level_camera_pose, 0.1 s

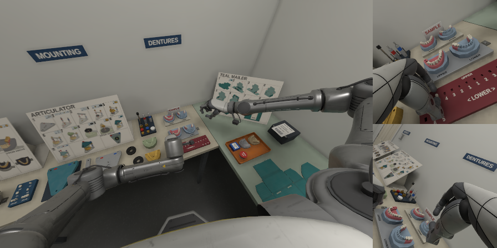R 104 506 524, -47 85 24, -76 -52 39, 6, tips 17 35 123, 19 66 124, 7 47 80, -10 44 71. L -62 668 403, 11 99 8, 42 2 -91, 4, tips 17 -36 122, 19 -66 124, 7 -47 80, -11 -43 71. Base. Head -12 48. Camera 1526, 0 75 66, 100 0 0
R526627381453585524424448539006t500500500i500500500m500500500r500500500 L484667351511599508542502409004t500500500i500500500m500500500r500500500 B500500500 E500500

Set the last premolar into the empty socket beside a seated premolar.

R526627381453585524424448539005t499499500 L484668351512599508542502409004i499501500r500500499
